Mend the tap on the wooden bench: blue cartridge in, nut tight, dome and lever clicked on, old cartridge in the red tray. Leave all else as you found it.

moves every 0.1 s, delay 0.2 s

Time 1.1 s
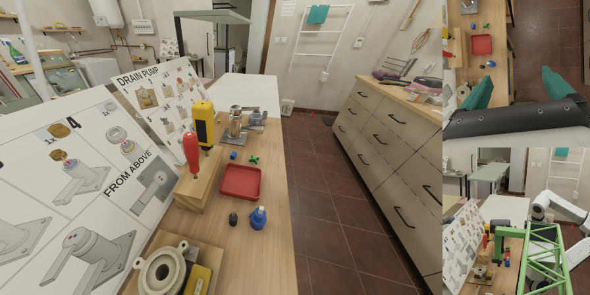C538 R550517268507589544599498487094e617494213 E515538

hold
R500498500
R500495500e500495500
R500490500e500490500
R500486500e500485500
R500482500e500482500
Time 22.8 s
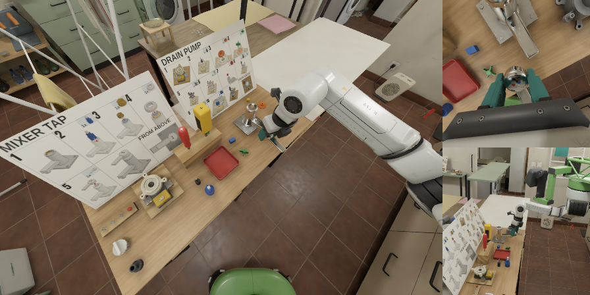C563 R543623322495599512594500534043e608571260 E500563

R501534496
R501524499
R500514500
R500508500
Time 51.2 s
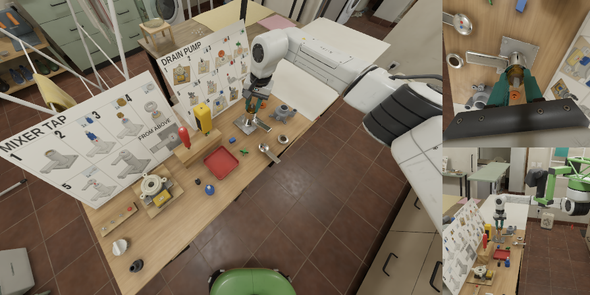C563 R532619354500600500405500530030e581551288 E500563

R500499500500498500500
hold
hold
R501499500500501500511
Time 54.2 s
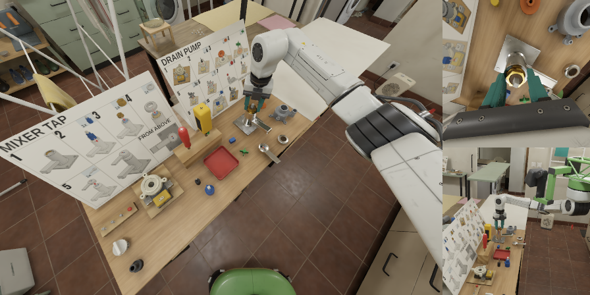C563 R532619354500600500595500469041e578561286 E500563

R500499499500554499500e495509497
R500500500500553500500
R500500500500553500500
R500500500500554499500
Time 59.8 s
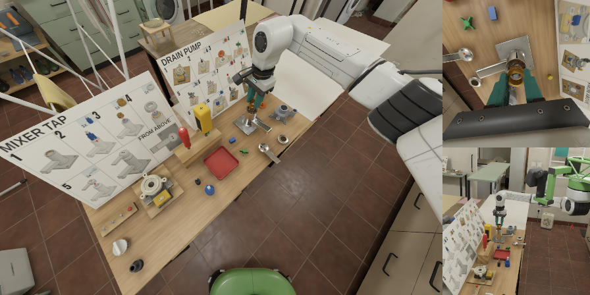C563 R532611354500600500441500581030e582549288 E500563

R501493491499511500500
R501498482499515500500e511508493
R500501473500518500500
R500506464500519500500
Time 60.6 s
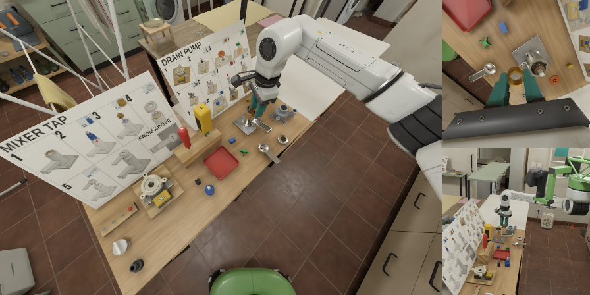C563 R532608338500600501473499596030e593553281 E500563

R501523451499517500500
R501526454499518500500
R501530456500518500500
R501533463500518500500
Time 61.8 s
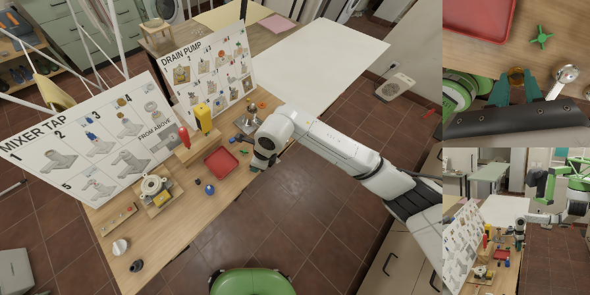C563 R533639298501600499537500593030e603581255 E500563

hold
hold
R500500500501500500514
hold
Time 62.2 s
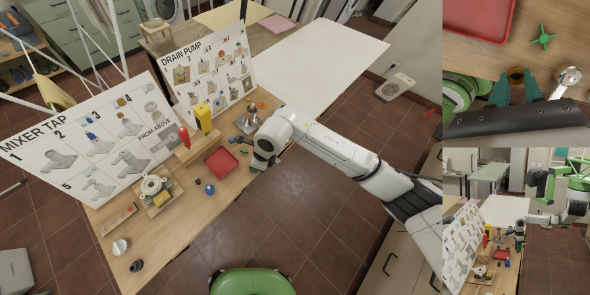C563 R533641298500600500537500593030e603582255 E500563

R500500500500500500500
hold
hold
hold
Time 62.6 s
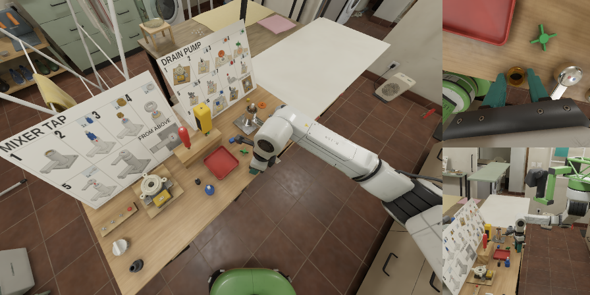C563 R533641298500600500537500593044e603582255 E500563

R500496500
R500491500
R500484501501503502500
R499478505502509504500e503501495
R499475511503514506500
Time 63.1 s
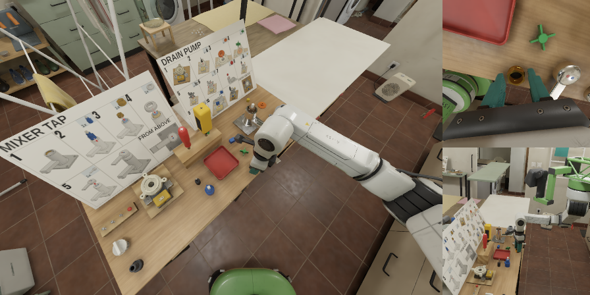C563 R533639298500600500537500593044e603581255 E500563

R497474518503516507500
R498474526504516507500
R498475532505516507500
R498477537506517506500
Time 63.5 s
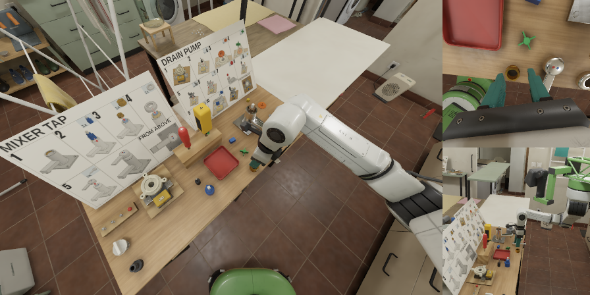C563 R532629303493600505553500585044e604581254 E500563

R498478540506517506500e492497512
R498480543506516506500e490497513
R499482544507516505500
R499484545507516504500
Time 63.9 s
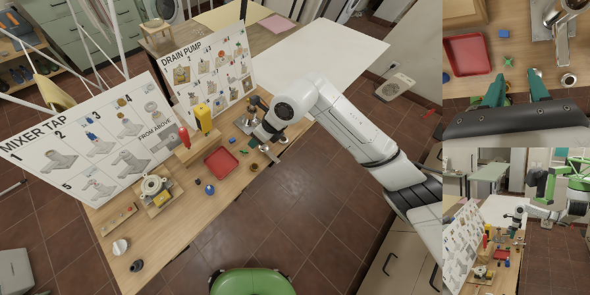C563 R531619318486598515572500569044e602580258 E500563

R499487544507516504500
R500489542508517504500
R501491539509517504500
R500494534509516503500
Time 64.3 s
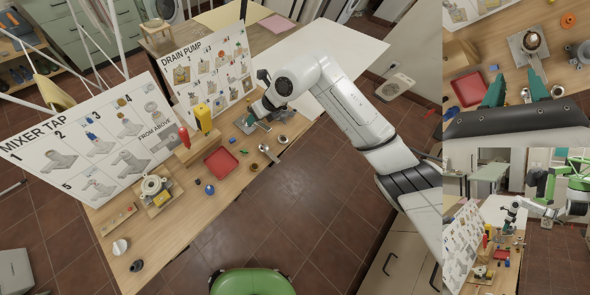C563 R531612337484595527587500550044e598577265 E500563

R501497528509516502500
R501499521508516502500
R501502514508515502500
R501508508506511500500
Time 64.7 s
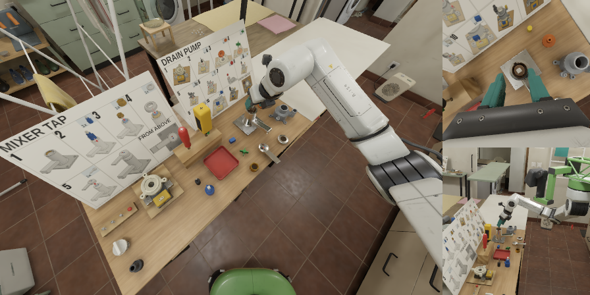C563 R531609352488590542596500527044e594576269 E500563

R501515503
R500519500501501500500
R500516499
R500510499
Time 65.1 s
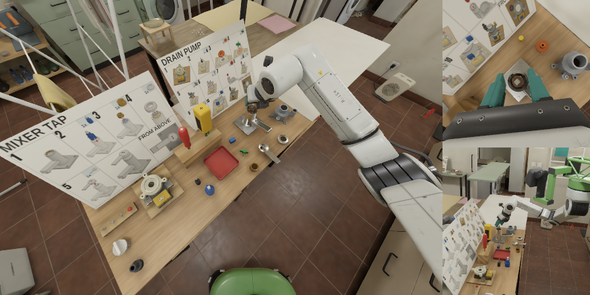C563 R531613356495586550599500511044e591578268 E500563

hold
hold
hold
hold
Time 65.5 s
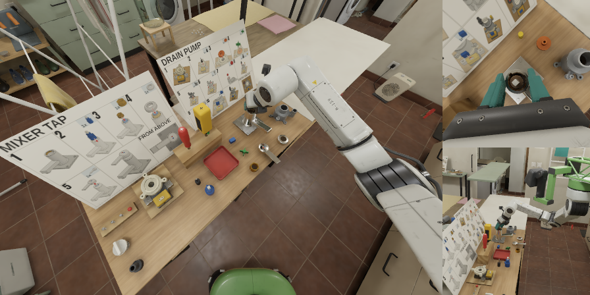C563 R531618356494586551599500511044e591581266 E500563

hold
R500499500
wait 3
R500499500500500500460
R500499500500500500460
R500500500500500500460
hold
hold
R500499500500500500462
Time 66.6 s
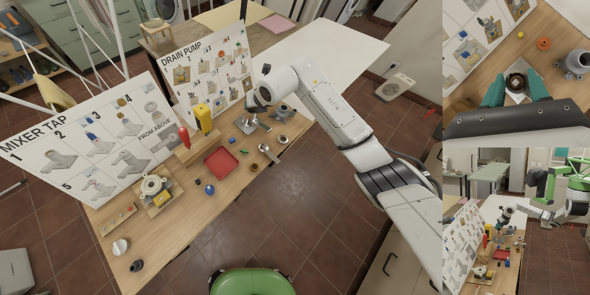C563 R531618356494586551599500511044e591581266 E500563

hold
hold
hold
hold
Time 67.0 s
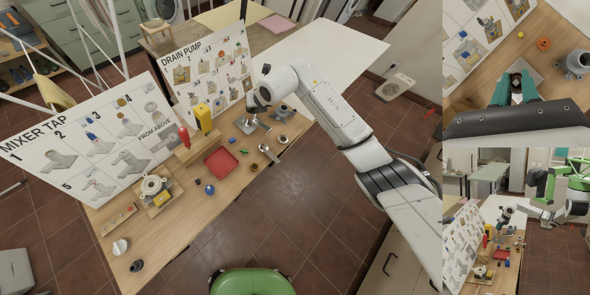C563 R531618356494586551599500511022e591581266 E500563

R500498499
R500495499e498501500
R500492500
R499489500
R500486500
R500484500
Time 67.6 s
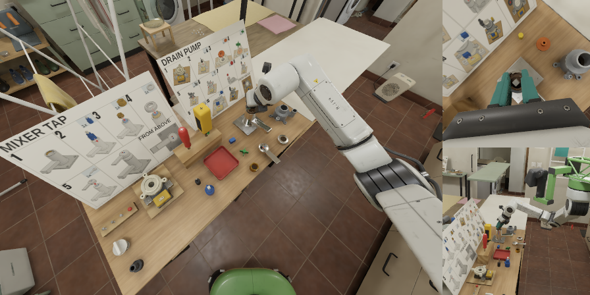C563 R531616356494586551599500511022e591581266 E500563

R500483500
R500481500
R497483495500498500500
R492489487500494500500
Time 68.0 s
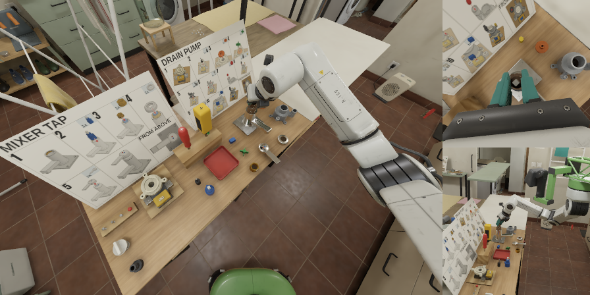C563 R531610356494586551599500511022e591578268 E500563

R485495477500491500500
R479502467500491500500
R475507461500492500500
R474511459499493500500
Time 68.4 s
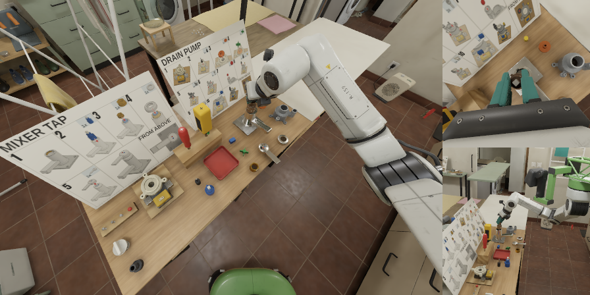C563 R528605351491586550598500519022e593577268 E500563

R474513459499493500500
R474514459499493500500
R475515460500494500500
R475517460500494500500
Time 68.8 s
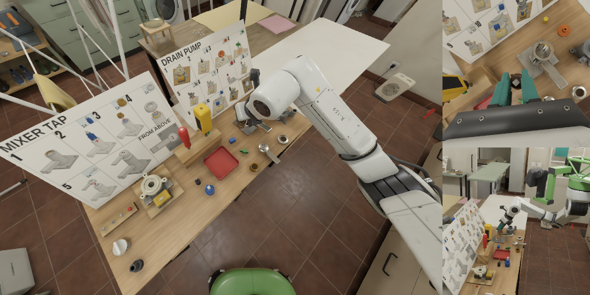C563 R517609334485586549595500530022e593583263 E500563

R475519460500494500500
R476520461499494500500
R479519466499494500500e492516486
R483517474500495500500e494513488
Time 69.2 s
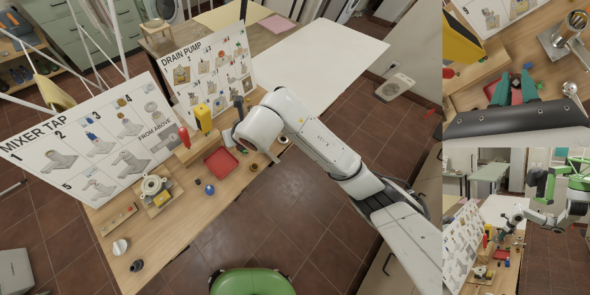C563 R506616316481586547592500538022e590590257 E500563

R489512483500497500500
R495505492
hold
hold
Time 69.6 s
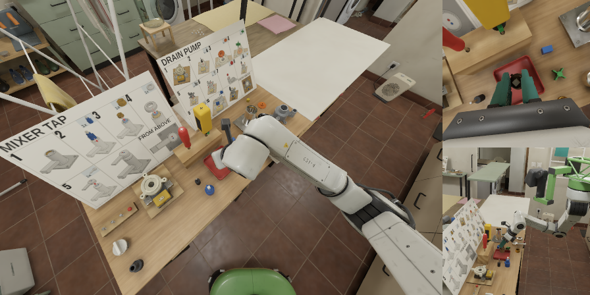C563 R499623305477586546589500545022e588595252 E500563

hold
R500504500
R500508500
R500510500
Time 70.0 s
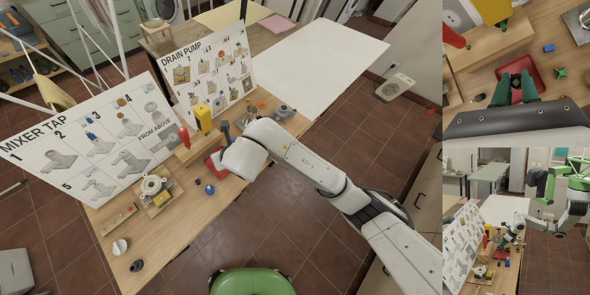C563 R498624304477586545589500545022e588595252 E500563

R501510500
R501509500
R500508500
R500507499
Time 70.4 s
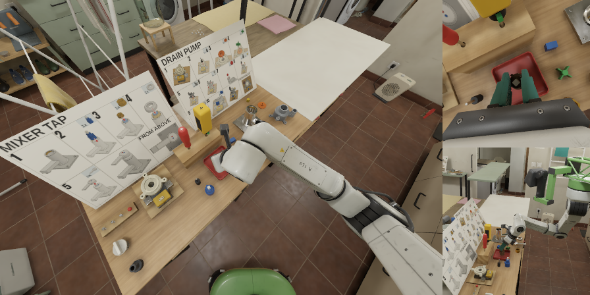C563 R498628305477586545589500545022e588596250 E500563

R500505500
R500502500
hold
hold
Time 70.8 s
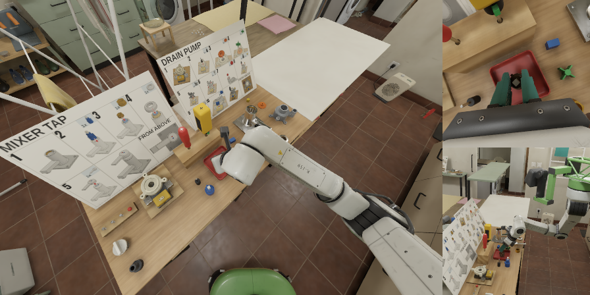C563 R498631305477586545589500545022e588597249 E500563

R500500500500500500524
hold
hold
hold
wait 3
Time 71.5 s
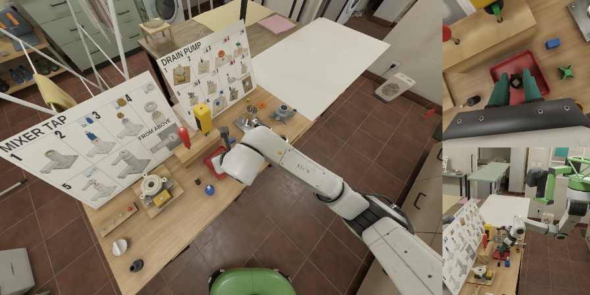C563 R498631305477586545589500545032e588597249 E500563

hold
R500499500
R500494500
R500488500
R500482500
